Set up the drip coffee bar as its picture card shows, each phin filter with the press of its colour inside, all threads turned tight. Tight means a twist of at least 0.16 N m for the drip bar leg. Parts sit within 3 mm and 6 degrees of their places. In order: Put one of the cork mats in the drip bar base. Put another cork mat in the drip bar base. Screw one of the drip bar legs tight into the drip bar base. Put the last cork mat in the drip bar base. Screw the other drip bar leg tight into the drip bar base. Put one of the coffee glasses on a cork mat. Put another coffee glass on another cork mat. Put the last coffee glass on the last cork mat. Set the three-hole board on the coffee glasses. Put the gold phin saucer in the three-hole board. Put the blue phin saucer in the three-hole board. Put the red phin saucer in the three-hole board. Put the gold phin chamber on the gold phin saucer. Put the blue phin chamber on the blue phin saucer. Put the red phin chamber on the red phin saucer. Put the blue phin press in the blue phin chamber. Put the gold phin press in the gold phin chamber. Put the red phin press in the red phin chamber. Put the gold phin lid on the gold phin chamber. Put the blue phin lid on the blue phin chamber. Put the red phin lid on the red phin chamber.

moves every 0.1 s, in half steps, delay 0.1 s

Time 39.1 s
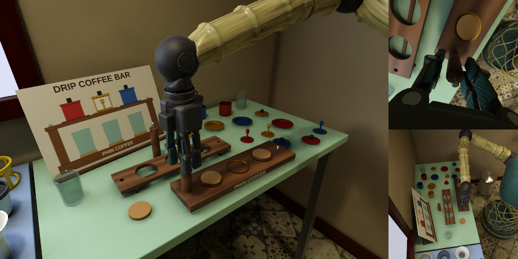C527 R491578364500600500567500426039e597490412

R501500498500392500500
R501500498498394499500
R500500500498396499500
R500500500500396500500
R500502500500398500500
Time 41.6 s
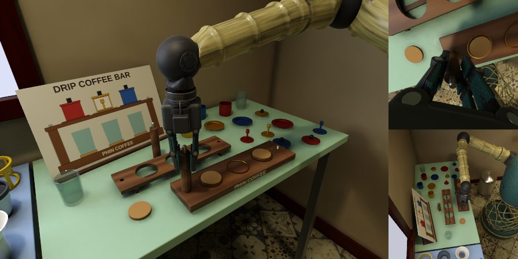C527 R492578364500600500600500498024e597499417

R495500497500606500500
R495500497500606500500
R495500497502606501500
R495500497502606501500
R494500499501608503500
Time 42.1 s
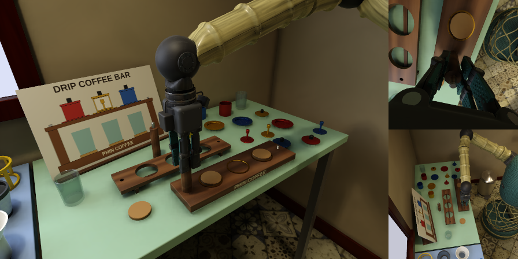C527 R492578364501600500544500410024e597487411

R494502499501608503500
R494502499504610502500
R493502501504612502500
R493502501504612500500
R495502502503612499500
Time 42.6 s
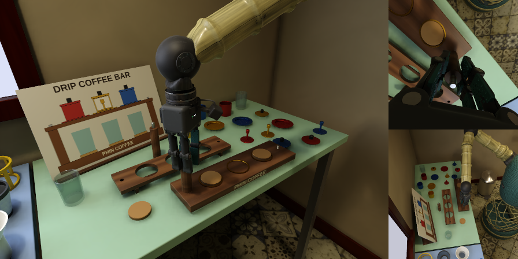C527 R492578364500600499445499416024e596475401

R495502502503612499500
R495502502504612500500
R496502503504612500500
R496502503504612497500
R496502503504612497500
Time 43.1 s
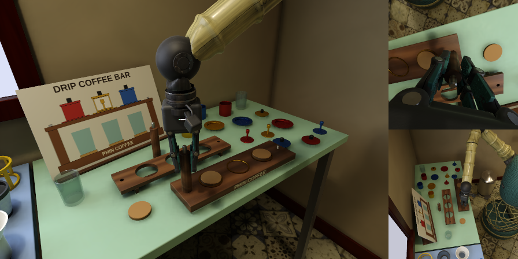C527 R492578364500600499400500506024e593460387

R497502501504612497500e471448410
R499502502504604497500
R499502502501586498500
R499502502501562498515
R499502502501530498500
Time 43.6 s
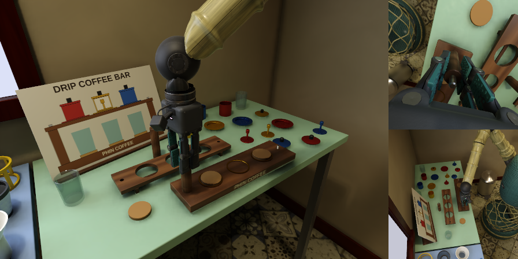C527 R491578364499600499444500583024e587448367

R500502500501508498500
hold
R501500498500486500500
R500500500500446500500
R500500500500408500500e519532565
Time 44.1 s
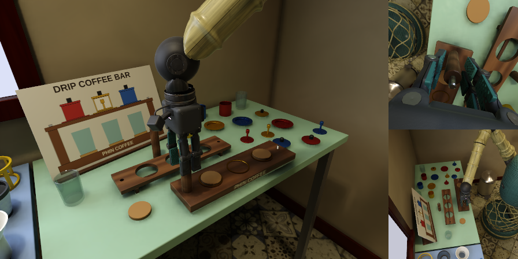C527 R491578364500600500447500585039e586447364

R499500502500392500500
R500500500500390500500
R500500500498392499500
R500500500497392501500
R500500500497392501500
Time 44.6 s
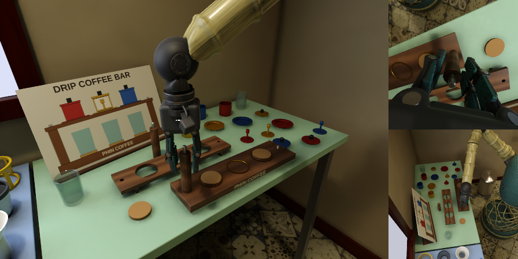C527 R491578364501600500400501496039e591459384

R500500500500390500500e512550557
R498500499500390500500
R498500499500392500500
R500500500497392501500
R502500501498390499500
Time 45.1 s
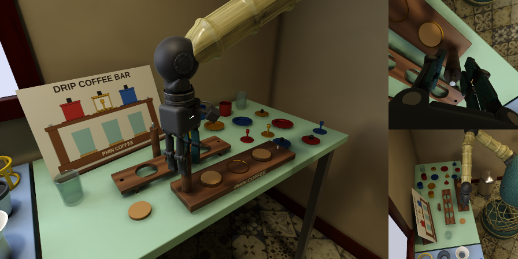C527 R491578364500600501452501412039e595473400

R500500500500392500500
R498502499500392500500
R500502500498390499500
R500500500498390499500
R500500500500390500500
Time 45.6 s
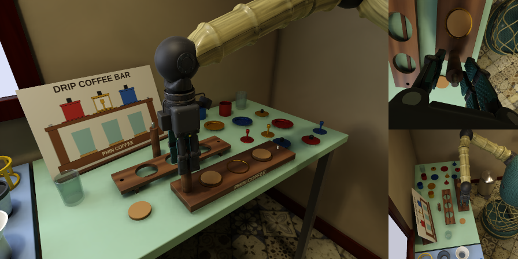C527 R491578364500600500550500413039e597488411

R501500498500392500500
R501500498498394499500
R498500499498396499500
R500500500500396500500
R500500500499396502500
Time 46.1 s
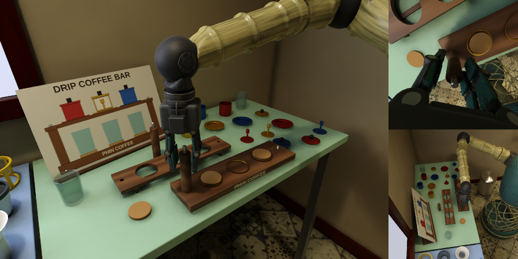C527 R491578364500600500600500495039e597499417

R500500500500396500500
R500500500500396500500
R499500497500396500500
R500500500500398500500
R500502500500432500500
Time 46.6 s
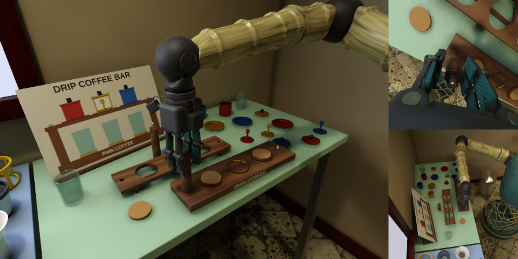C527 R491578364500600500560500580039e597509421

R498502499500472500500
hold
hold
R500500500500502500461
hold
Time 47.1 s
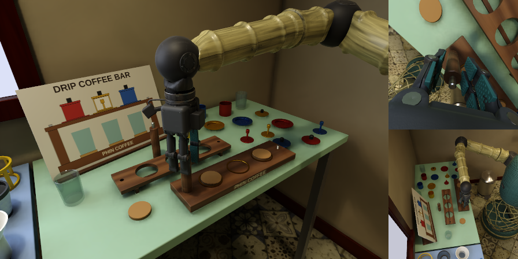C527 R491579364500600500541500591039e596511421

hold
hold
R500498500500502500500
R501498498501536498500
R501500498501578498500
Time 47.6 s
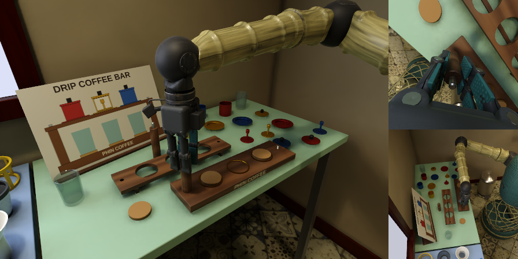C527 R491579364500600500545500589025e597511421

R501500498500600500500
R501500498500606500500e503470490
R499500497500606500500
R497500496500606500500
R497500496501606498500
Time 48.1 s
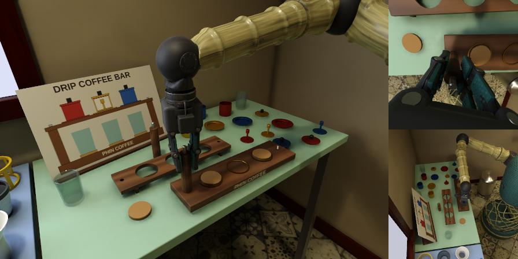C527 R492579364500600500599500517025e597503419

R496500496501606498500
R496500496502606501500
R495500497502608501500
R495500497500608500500
R495500497501606503500
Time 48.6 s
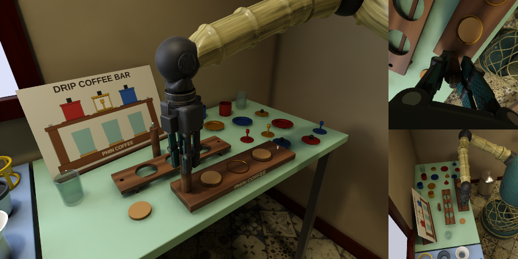C527 R492578364501600500568500426024e597492413

R494500499501608503500
R494500499501610503500
R494500499502612501500
R494500499504612502500
R496500500504612502500
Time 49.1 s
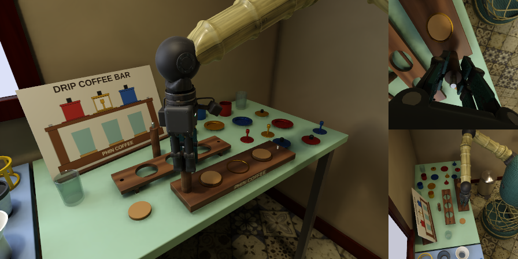C527 R492578364501600499472499404024e596480405

R495500502504612500500
R495502502503612499500
R495502502503612499500
R496502500503612499500
R497502501504612500500
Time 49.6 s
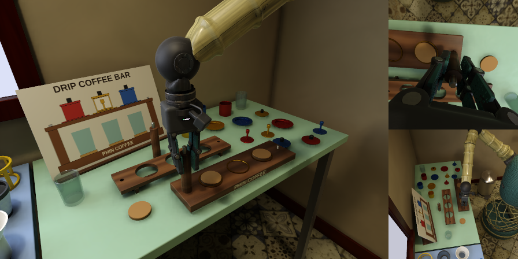C527 R492578364500600499403500475024e594465393

R497502501504612497500
R497502501504612497500
R497502501503610499500
R497502501503600499500
R499502502501580498515
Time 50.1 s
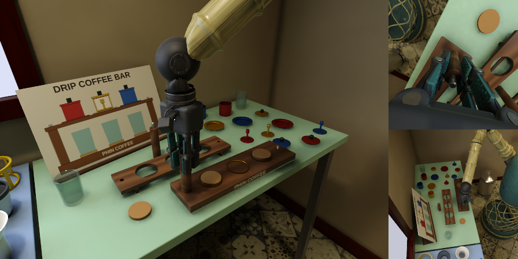C527 R492578364500600499423500564024e589452374

R499502502501544498500
R500502500503514499500
R500500500
R500498500500486500500
R500500500500444500500
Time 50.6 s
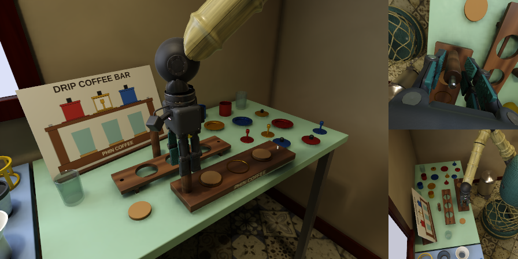C527 R491579364500600500451500587039e586448365

R500500500500406500500
R500500500498392499500e522544578
R500500500498390499500
R498500499499390502500
R500500500499390502500
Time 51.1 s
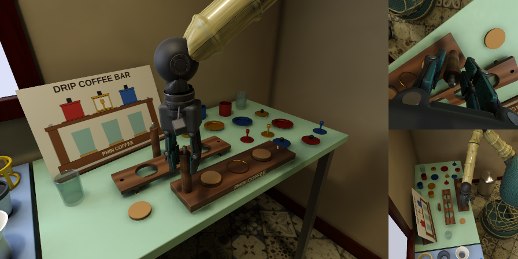C527 R491579364501600500401501517039e591457381

R500500500498390499500
R500500500498390499500
R498500499499390502500
R500500500499390502500
R500500500500390500500
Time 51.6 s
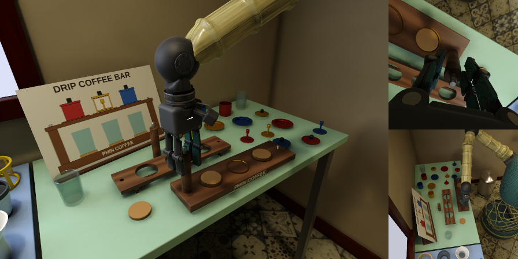C527 R491578364500600500436500424039e595472399

R500502500498390499500
R498502499498390499500
R500500500500392500500
R501500498500390500500
R501500498500390500500
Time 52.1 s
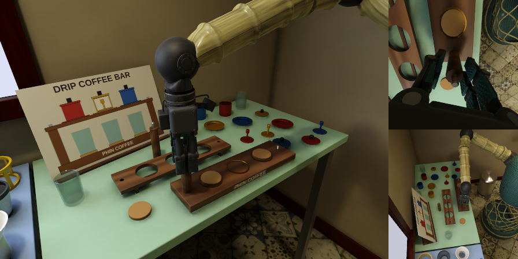C527 R491579364500600500532500405039e596487410

R500500500498394499500
R500500500498396499500
R498500499500396500500
R498500499500394500500
R500500500500394500500
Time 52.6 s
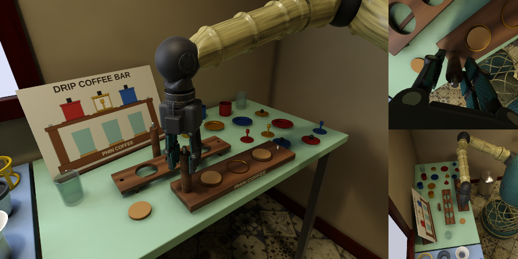C527 R491579364500600500597500476039e597498416

R500500500500396500500
R500500500498396499500
R500502500498394499500
R500500500500394500500
R501500498500396500500
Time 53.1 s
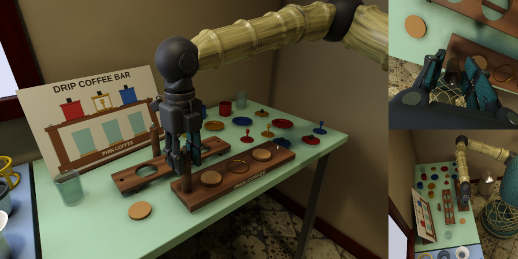C527 R491579364500600500573500568039e597508420

R499500497500426500500
R498502499500470500500
R500500500500494500500
hold
R500498500500500500461
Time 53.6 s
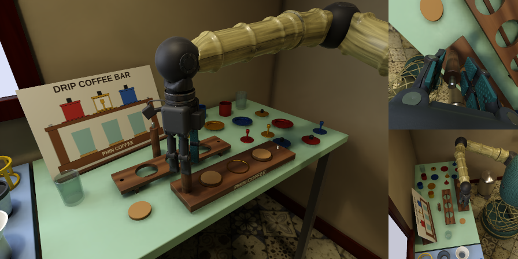C527 R491579364500600500538500593039e596512422

hold
hold
R500500500
R500500500500502500500
R500500500500532500500
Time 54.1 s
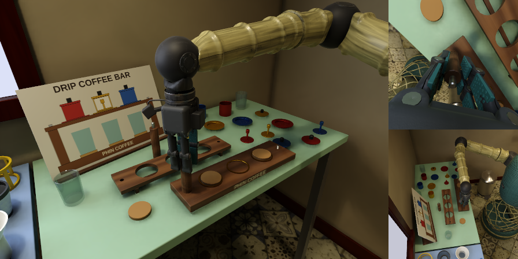C527 R491579364500600500538500592025e596512422

R500500500500574500500
R501500498500600500500e500474491
R499500497501606498500
R499500497501606498500
R499502497502606501500
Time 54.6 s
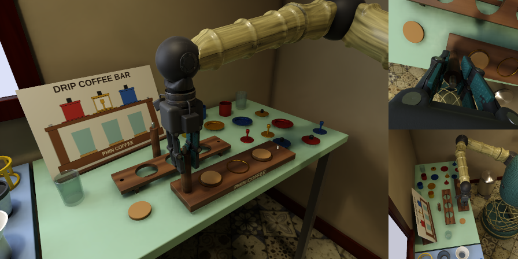C527 R492579364500600500591500541024e597507420

R498500499502606501500
R496502498500606500500
R496502498500606500500
R496502498500606500500
R496502498500608500500
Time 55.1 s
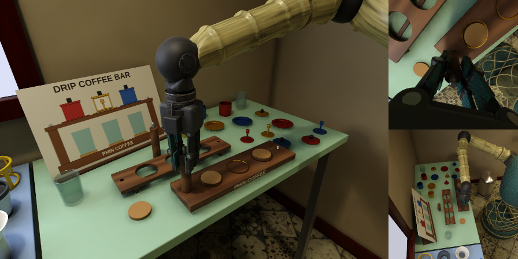C527 R492579364500600500584500446023e597496415

R496502500502608501500
R496502500502606501500
R496502500502608501500
R496502500502612501500
R496502500503612499500
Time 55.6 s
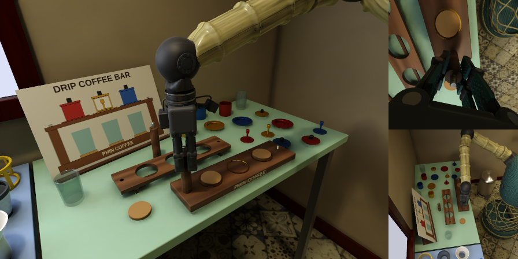C527 R492579364500600499509499400023e596484409

R496502500503612499500
R497502501504612500500
R498502499504612500500
R498502499503612499500
R498502499503612499500
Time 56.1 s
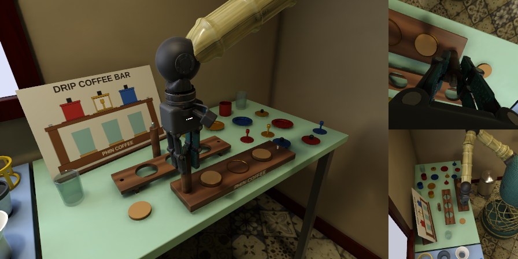C527 R492579364500600499413500451023e595470397

R498502499503612499500
R498502499504612497500
R498502499501612498500
R498502499501614498500
R498502499503614499500
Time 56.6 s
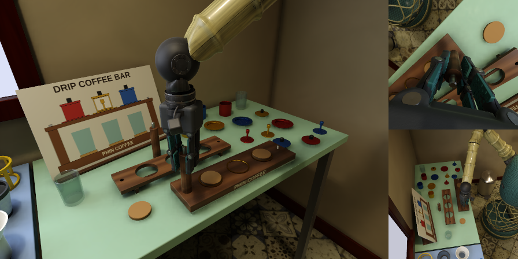C527 R492579364500600499414500550024e591456381

R498502499503602499500
R498502499502562501500
R498500499500522500500
hold
hold
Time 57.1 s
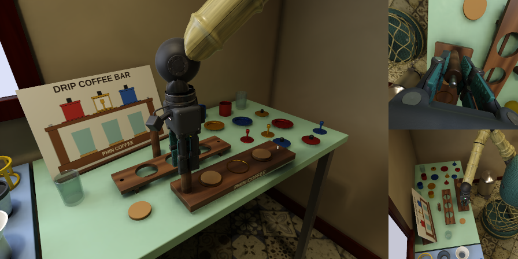C527 R492579364500600500455500589024e586448366

R498500499500502500518
hold
hold
hold
hold
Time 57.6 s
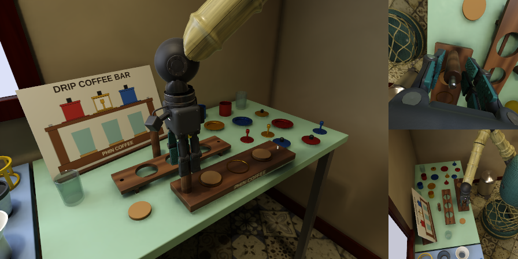C527 R491579364500600500455500589042e586448366

hold
R500478500
R500450500
R498422499500498500500
R493410496500490500507
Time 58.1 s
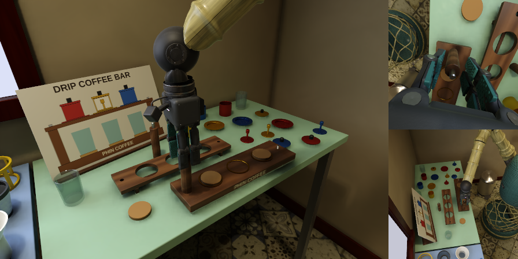C527 R491572364500600500455500590042e589446365

R474418489498472499500
R450436484498452499511
R438466481500442500500
R435490477500438500506
R442512478500438500500
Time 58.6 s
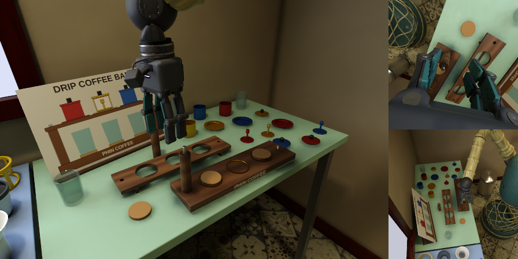C527 R481555361500600500426500568058e591447368

R448530483500438500506
R458544486499440502500
R464548487499440502506
R470550489499440502500
R474554489500440500500
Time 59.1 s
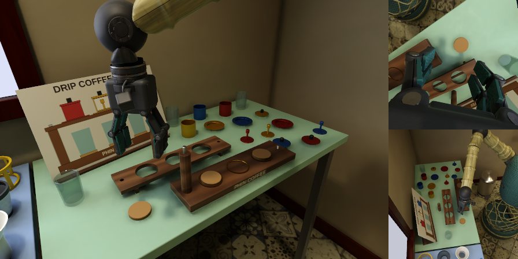C527 R469564357500600500401500516074e578460377

R478558491500440500500
R481560493499440502500
R485566495499440502500
R488570496499442502500
R491574496500446500500e476552522
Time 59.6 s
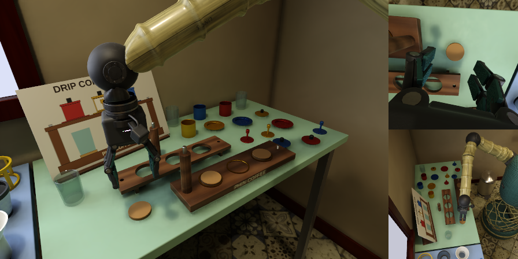C527 R463581355500600500408500460074e570476386

R495574497500454500500e478548518
R498558499500472500500
R500536500
R501516498
R501504498
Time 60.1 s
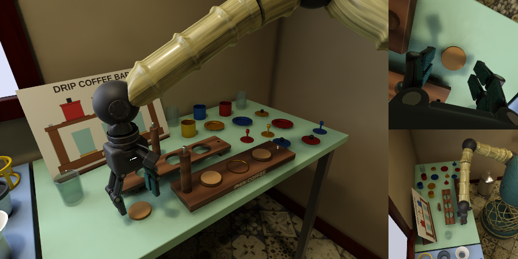C527 R462596354501600500423501437074e564487390

hold
hold
R504520497500498500495
R505538494
R504540496500500500500
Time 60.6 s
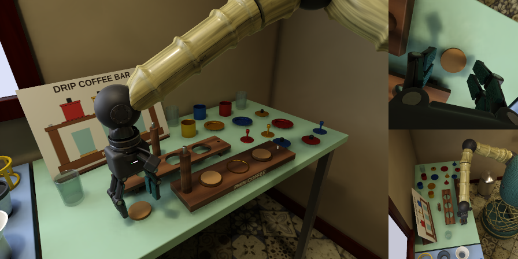C527 R463599354501600500423501436069e564488390

R501528498
hold
R500504500
hold
R500500500500500500480
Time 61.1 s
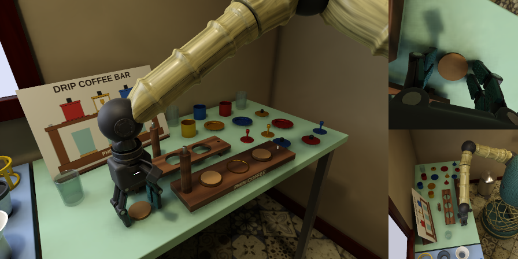C527 R463604354501600500423501436069e562490390

hold
hold
hold
hold
hold
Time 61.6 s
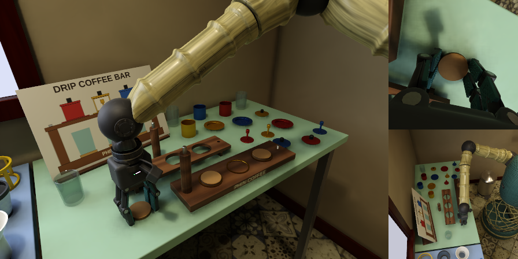C527 R463604354501600500423501436054e562490390

hold
hold
R500476500500498500500
R502450501500492500500
R505420503500482500500
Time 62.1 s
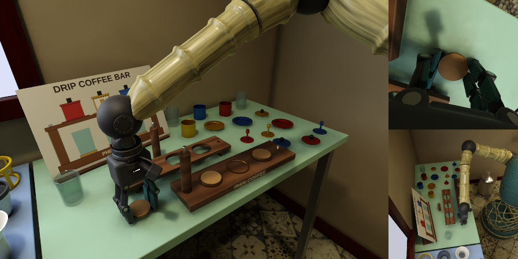C527 R463601354500600500424500435054e562490390

R509402504500472500500
R516396508500464500500
R522396513500458500500
R533400519498452499500
R544408524498448499500
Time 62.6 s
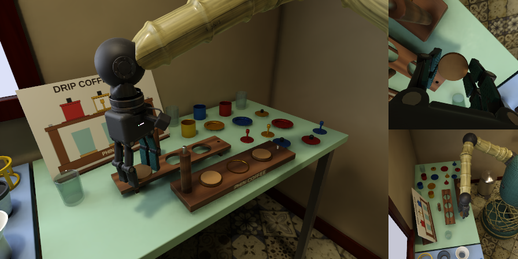C527 R467575356499600501448500415054e574481393

R560420532498446499500
R573432538501444498500
R581450544501442498500
R588470548499442497500
R593494550499440497500
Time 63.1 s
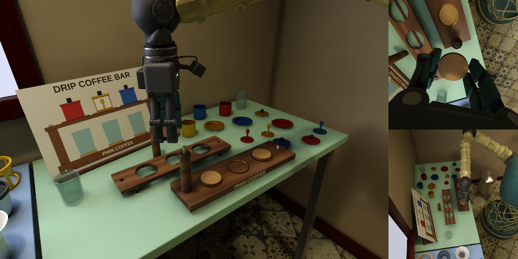C527 R486556365499600501497501400054e595478404

R593518550499440497500
R587540545499444497500
R580556542501446498500
R576568540500448500500
R571574537498450499500
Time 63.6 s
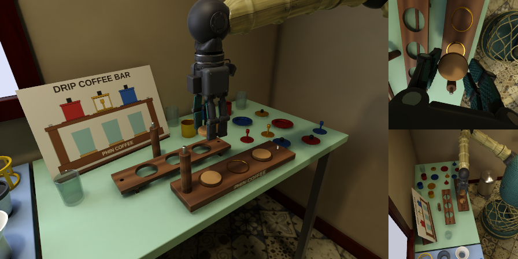C527 R509565378499600501549501413054e619488418

R567576535499454497500
R564576534501460498500
R554574527500468500500
R540568518500476500500
R520552510
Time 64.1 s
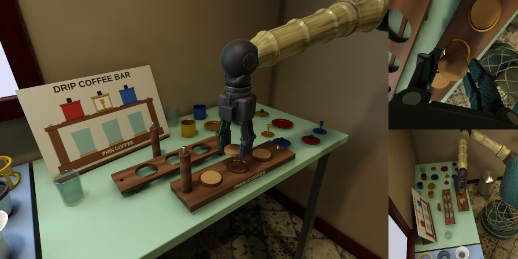C527 R525583386499600500576500435054e636503426

R505536503
R498516499500500500500
hold
hold
R504512500
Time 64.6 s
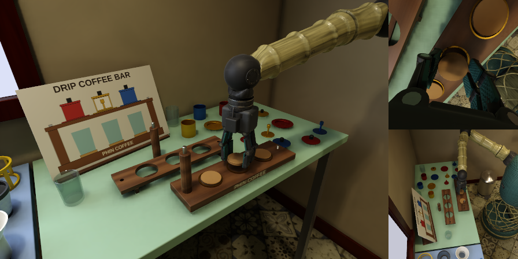C527 R527592387500600500579500439054e637507428

R506524501
R504526500
R500520500500500500511
R498512499
hold
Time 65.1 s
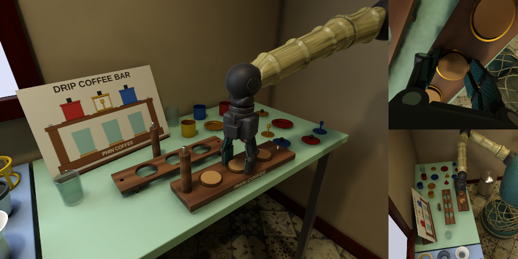C527 R528597387500600500579500439065e637509429

hold
hold
hold
hold
R498478499500498500500e501498498
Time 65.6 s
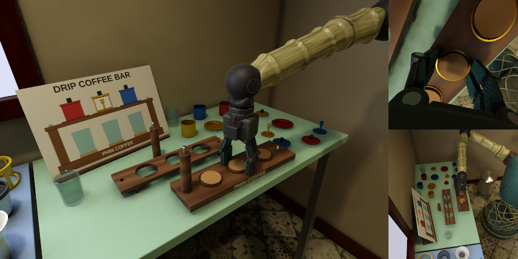C527 R528597387500600500579500439065e637510429

R489454504500494500496
R463442515500486500500
R437442525500478500492
R417448533501470498500
R411454536500464500495
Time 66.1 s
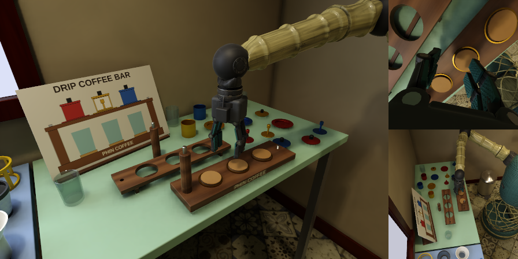C527 R521586390499600500585500447056e633506427

R408458537500460500500
R408460537500458500495
R406460536502458501500
R408458537502458501500
R408458537501458503500e426510483
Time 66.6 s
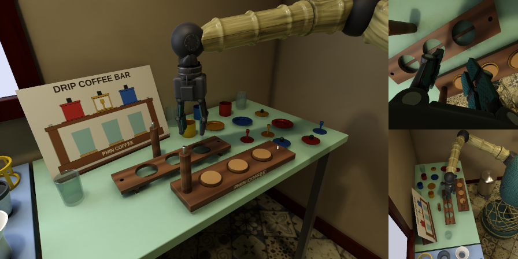C527 R494573402500600500599499485046e613505424

R408460537501460503500e425512481
R411462536502464501500
R414464534502468501500
R428478529502476501500
R446498524502484501500
